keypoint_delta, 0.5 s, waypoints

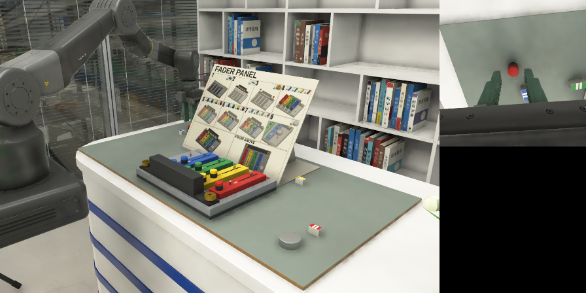R -118 413 1439, 0 100 0, 66 0 -75, 34. Base. Camera 465, 0 34 94, 100 1 0

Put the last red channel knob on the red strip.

R501524498499501500499501500
